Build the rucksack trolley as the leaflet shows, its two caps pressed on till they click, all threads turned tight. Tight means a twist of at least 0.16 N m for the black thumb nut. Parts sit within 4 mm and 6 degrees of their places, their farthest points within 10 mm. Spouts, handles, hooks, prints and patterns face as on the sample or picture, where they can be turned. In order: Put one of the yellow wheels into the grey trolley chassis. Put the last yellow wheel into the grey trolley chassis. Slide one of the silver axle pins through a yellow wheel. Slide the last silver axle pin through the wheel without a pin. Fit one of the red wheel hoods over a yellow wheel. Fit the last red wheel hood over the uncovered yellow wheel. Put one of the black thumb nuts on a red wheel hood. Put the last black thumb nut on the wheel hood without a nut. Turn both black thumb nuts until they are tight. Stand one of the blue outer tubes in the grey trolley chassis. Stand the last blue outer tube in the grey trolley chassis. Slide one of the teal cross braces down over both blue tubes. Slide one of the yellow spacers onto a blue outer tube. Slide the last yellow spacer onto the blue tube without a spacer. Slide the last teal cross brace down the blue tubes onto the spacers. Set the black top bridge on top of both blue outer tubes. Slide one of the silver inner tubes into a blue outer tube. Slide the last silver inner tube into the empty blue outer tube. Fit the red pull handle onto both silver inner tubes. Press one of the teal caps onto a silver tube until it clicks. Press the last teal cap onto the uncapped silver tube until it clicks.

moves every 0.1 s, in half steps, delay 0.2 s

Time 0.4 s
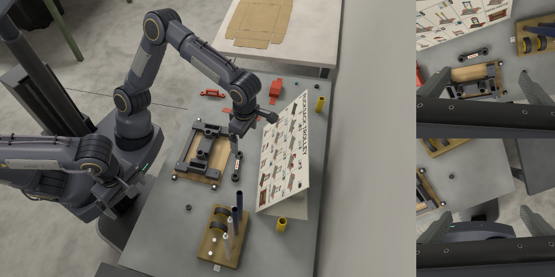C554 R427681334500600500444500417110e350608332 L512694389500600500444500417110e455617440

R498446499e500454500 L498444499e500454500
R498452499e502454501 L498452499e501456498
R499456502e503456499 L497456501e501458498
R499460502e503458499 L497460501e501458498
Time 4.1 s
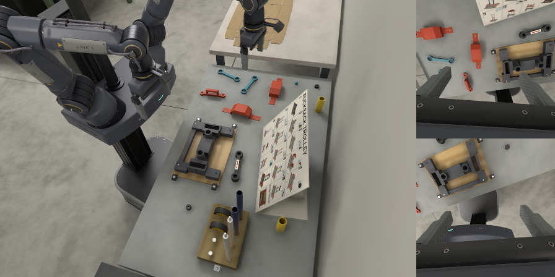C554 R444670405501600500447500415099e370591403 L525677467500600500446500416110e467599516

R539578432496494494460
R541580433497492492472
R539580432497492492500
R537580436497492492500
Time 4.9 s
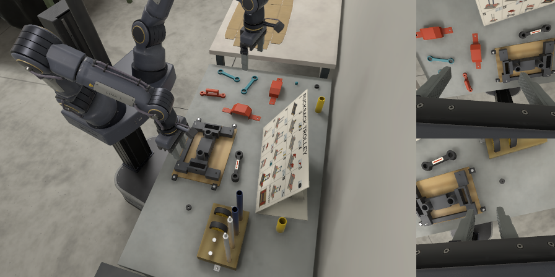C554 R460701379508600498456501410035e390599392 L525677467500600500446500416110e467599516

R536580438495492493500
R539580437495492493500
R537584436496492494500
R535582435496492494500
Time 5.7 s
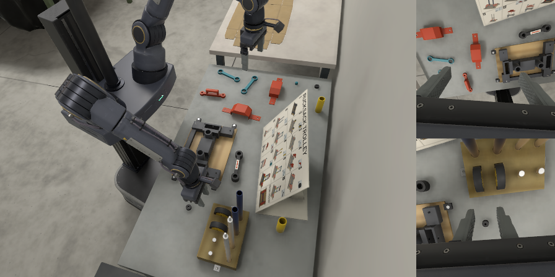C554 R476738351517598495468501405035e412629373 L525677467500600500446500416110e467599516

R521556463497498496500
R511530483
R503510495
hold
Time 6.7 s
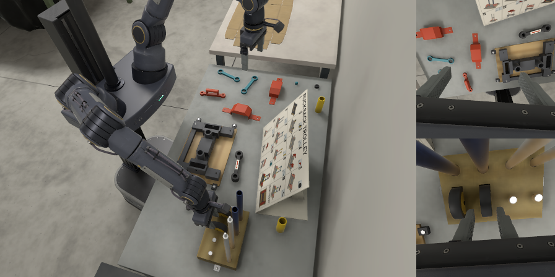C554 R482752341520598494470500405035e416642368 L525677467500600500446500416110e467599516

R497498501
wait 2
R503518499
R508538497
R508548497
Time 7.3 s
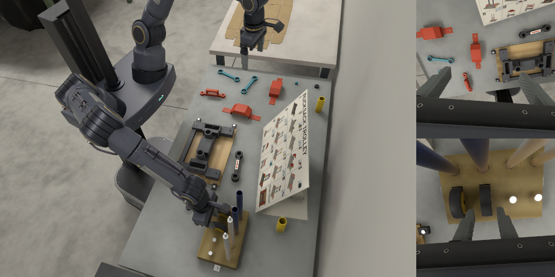C554 R482752341520598494470500405035e416642368 L525677467500600500446500416110e467599516

R508540497
R503522499
R500506500
hold
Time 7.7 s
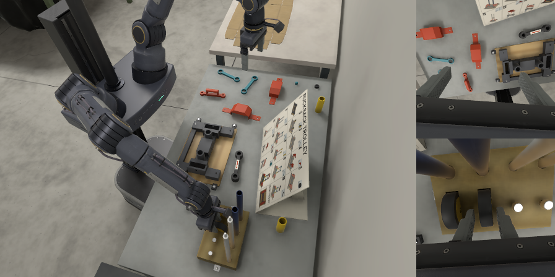C554 R484761341520598494470500405035e419650368 L525677467500600500446500416110e467599516

hold
R499500502500500500465
hold
R499498502
hold
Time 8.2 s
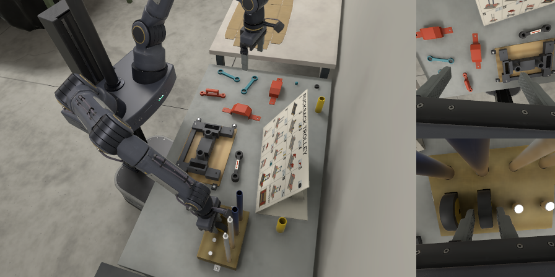C554 R484762340520598494470500405035e419651368 L525677467500600500446500416110e467599516

hold
hold
hold
hold
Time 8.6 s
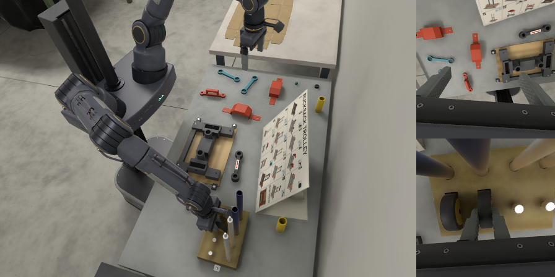C554 R484761340520598494470500405020e419651368 L525677467500600500446500416110e467599516

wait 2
R497474501
R497450501
R497436505
R493438514
R478438538
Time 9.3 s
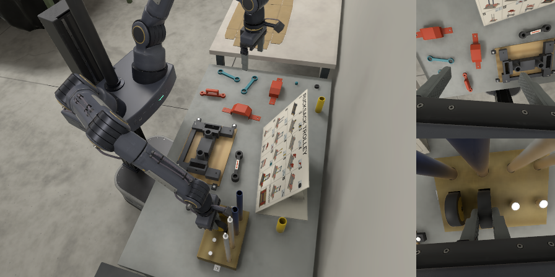C554 R484754341520598494470500405020e417645368 L525677467500600500446500416110e467599516

R465440561
R458450582
R461464594e485434535
R464480605502498501500e497446541
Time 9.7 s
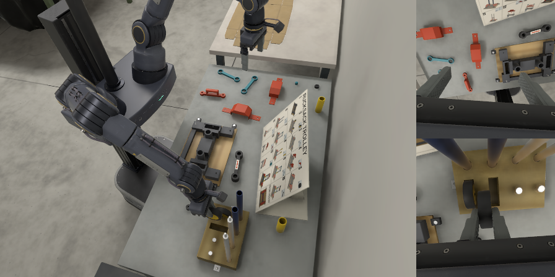C554 R478742351520598493470500405020e413630374 L525677467500600500446500416110e467599516

R468494607504498502500e512458547
R472506607503500504500e525468553
R473512610502500505500
R474516608
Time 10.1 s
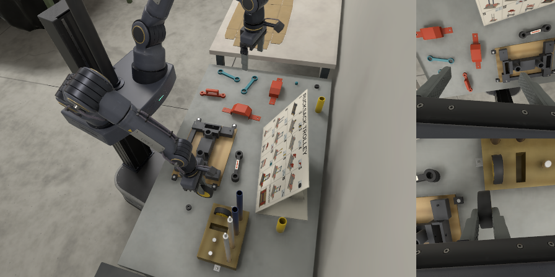C554 R472740373519598495470501405020e415619383 L525677467500600500446500416110e467599516

R473516605500500504500
R471518604502500505500
R473520601502500505500
R478524579
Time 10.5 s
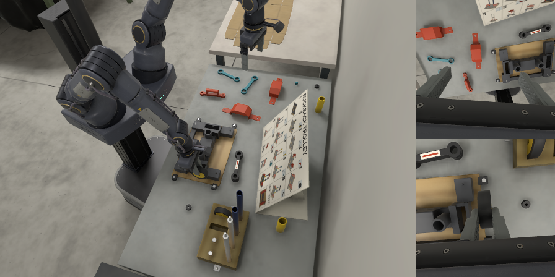C554 R466744395516599495470500405020e423616399 L525677467500600500446500416110e467599516

R483522554501500503500
R488516528
R495504509
hold
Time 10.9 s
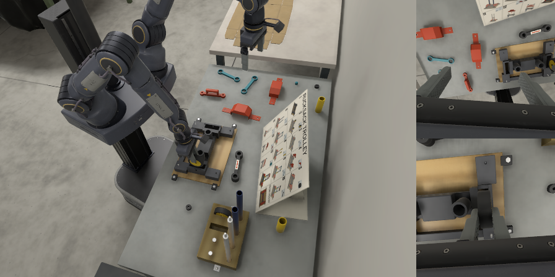C554 R463748407514599496470500405020e428616408 L525677467500600500446500416110e467599516

hold
R498500499
R499504497498500499500
R499508497
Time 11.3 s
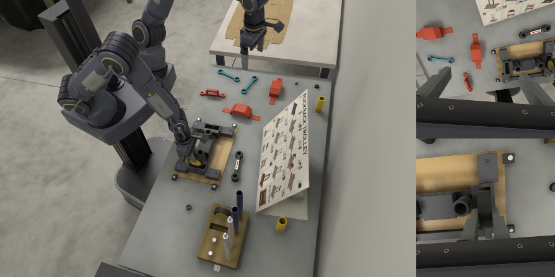C554 R463749407513599496470500405020e429617409 L525677467500600500446500416110e467599516

R500512500
R497524501
R497538501
R498544499
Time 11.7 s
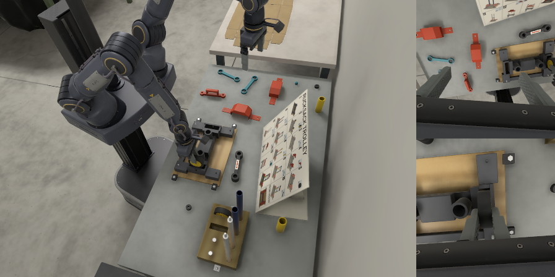C554 R463751407514599495470499405020e430618410 L525677467500600500446500416110e467599516

R498542499
R498528499500500500500
R497514501
R497504501
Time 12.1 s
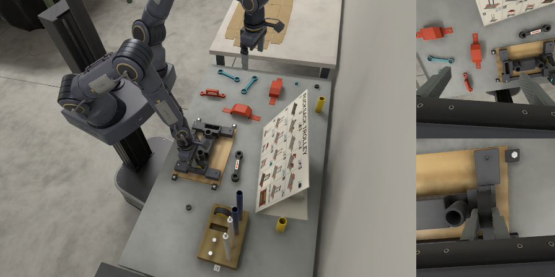C554 R463760407514599495470499405020e435625411 L525677467500600500446500416110e467599516

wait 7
R498500499500500500513
hold
hold
hold
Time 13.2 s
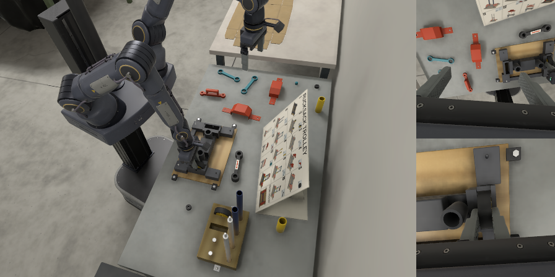C554 R463761407513599495470499405020e437627412 L525677467500600500446500416110e467599516

hold
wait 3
R495474502500500500503
R491450500
R497440485499500497500
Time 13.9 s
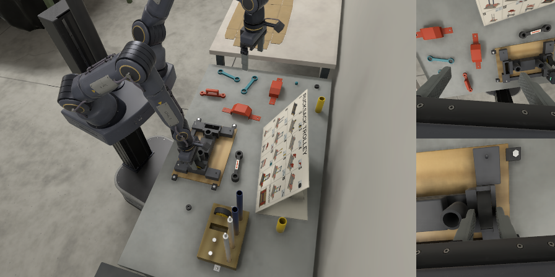C554 R463761407513599495470499405033e436625411 L525677467500600500446500416110e467599516

R507448465500500496500
R521454432499500493500
R534462407500500491500
R542472396500500491500
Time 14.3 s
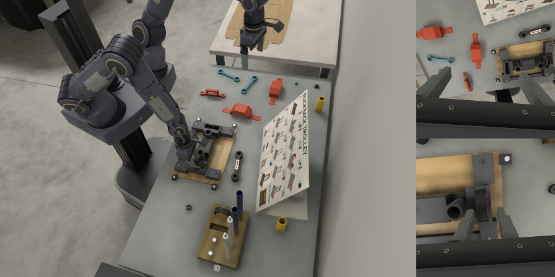C554 R464750402515599495470500405036e427617404 L525677467500600500446500416110e467599516

R547482394499500493500
R553492392498500495500
R551504396
R549516399498500499500
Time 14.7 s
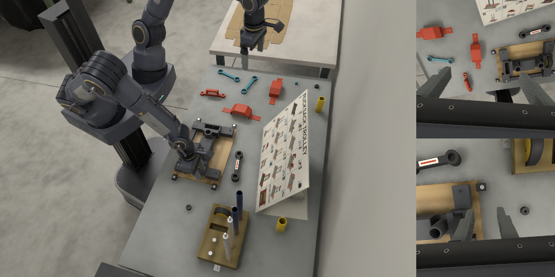C554 R473745381521598495470501405036e420622386 L525677467500600500446500416110e467599516

R546524402
R539530419499500502500
R528530440
R515520470
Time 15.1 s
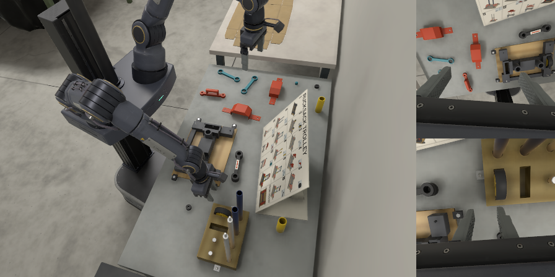C554 R482748362521598494470500404036e419631377 L525677467500600500446500416110e467599516

R503506490498500499500
hold
hold
hold
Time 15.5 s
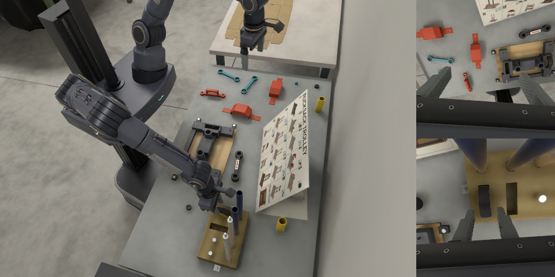C554 R486752354520598494470500404036e421639374 L525677467500600500446500416110e467599516

hold
R501498503
hold
hold
hold
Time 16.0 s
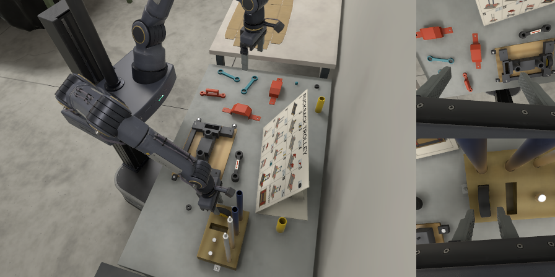C554 R487752354520598494470500404036e421639374 L525677467500600500446500416110e467599516

R502518501
R504538500
R507546499500502500500
R507540499
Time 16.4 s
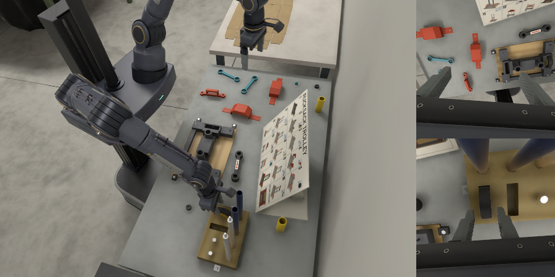C554 R487756354520598494470500404036e422642374 L525677467500600500446500416110e467599516

R503524499
hold
hold
hold
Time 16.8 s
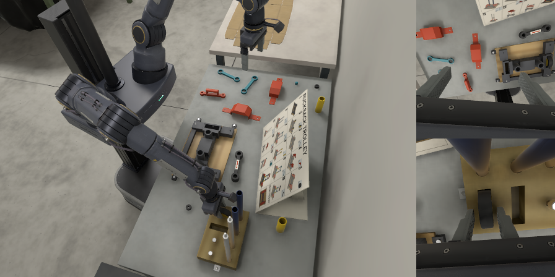C554 R488761354520598493469500405036e424647374 L525677467500600500446500416110e467599516

R499498502500500500464
hold
hold
hold
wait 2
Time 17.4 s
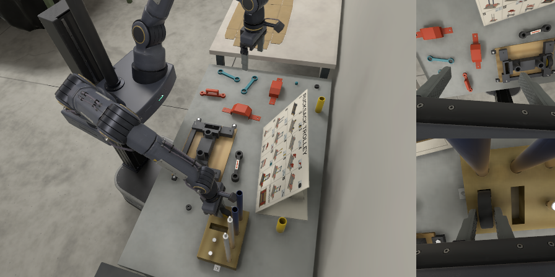C554 R488761354520598493469500405020e424647374 L525677467500600500446500416110e467599516

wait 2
R498474499
R497450501
R499438506
R497448519
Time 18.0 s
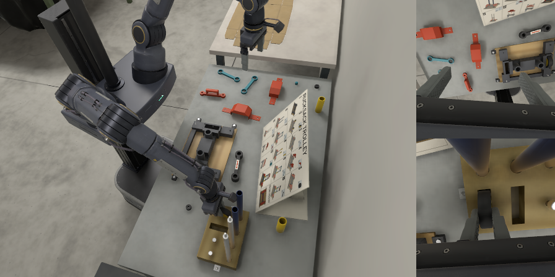C554 R488760354520598493469500405019e424646374 L525677467500600500446500416110e467599516

R499456547501500503500e496464516
R496466574504500506500e503462529
R496472597504498506500
R493476606503500508500
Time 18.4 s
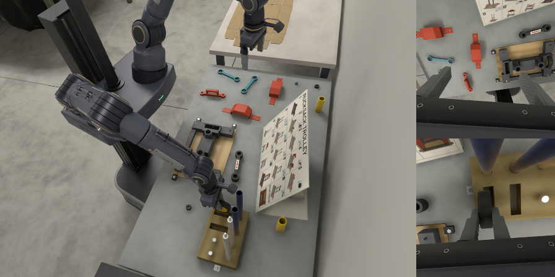C554 R488748360519598494469500405019e422635378 L525677467500600500446500416110e467599516

R492476613504500509500
R490478612503500511500
R489480609505500512500
R487482613505500512500
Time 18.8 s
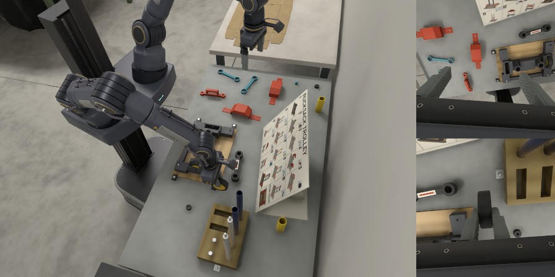C554 R487744382513599496470500405019e426627389 L525677467500600500446500416110e467599516

R487482610505500512500
R486482612503500511500
R484484611503500511500
R483486613503498511500
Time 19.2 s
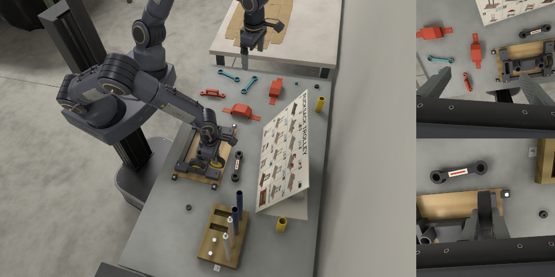C554 R485740402506600499470501405019e429623398 L525677467500600500446500416110e467599516

R484490611504498513500
R486494612505500512500
R487502610503500511500
R488512611502500510500
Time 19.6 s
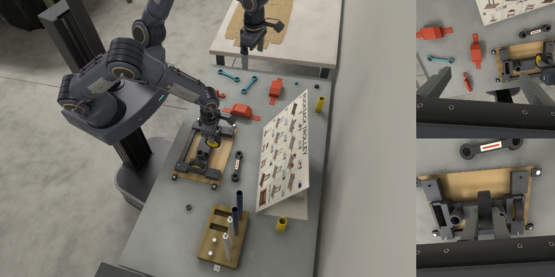C554 R482738428496600501470500405019e433621413 L525677467500600500446500416110e467599516

R494526605503500508500
R496538597503500508500
R497546568504500506500
R497544541
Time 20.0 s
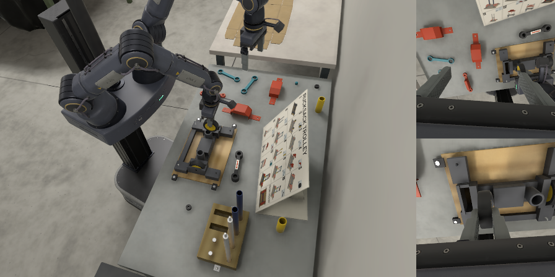C554 R480742450489599503470500405019e439627426 L525677467500600500446500416110e467599516

R499528515
hold
R498498499
hold
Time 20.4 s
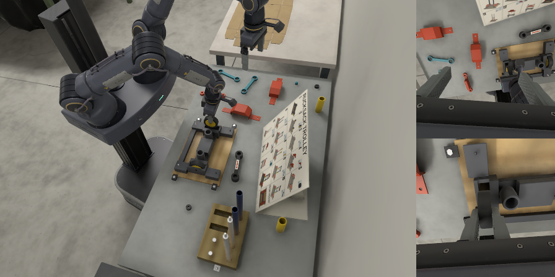C554 R480749458487599504470500405019e442632429 L525677467500600500446500416110e467599516

hold
R496500498
R496502498497500501500e503506495
R495506497e505508496
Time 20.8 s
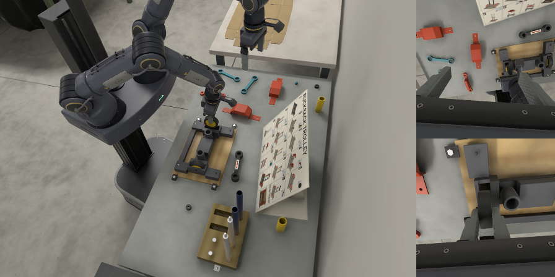C554 R480749458487599504470500405019e442632429 L525677467500600500446500416110e467599516

R496510498500502500500e505510498
R498524499
R498538499
R498546499
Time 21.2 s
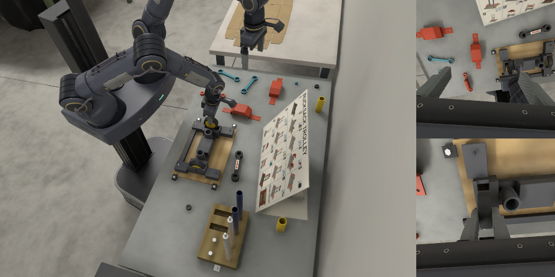C554 R480751457487599504470499405019e443633429 L525677467500600500446500416110e467599516

R498542499
R496528500
R498512499
R498504499
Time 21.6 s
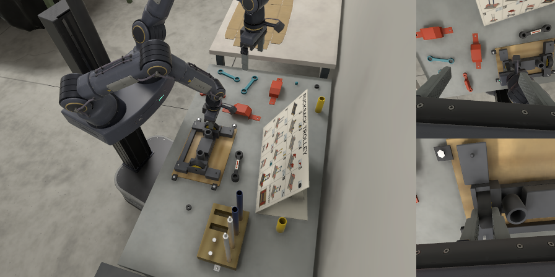C554 R480760457487599504469499405019e446640430 L525677467500600500446500416110e467599516

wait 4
R497498501500500500513
hold
hold
hold
